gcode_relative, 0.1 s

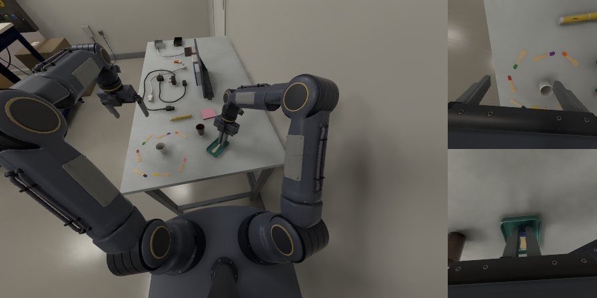R 479 -28 21, -27 25 -93, -69 -73 0, 11. L 537 344 176, 0 0 -100, 0 -100 0, 110. Camera 44 -5 618, 55 -4 -84, -8 -100 0

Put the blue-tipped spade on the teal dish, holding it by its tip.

T1 G91 G1 X0.0 Y0.0 Z0.0 A0.0 B0.0 C0.0 S24.9
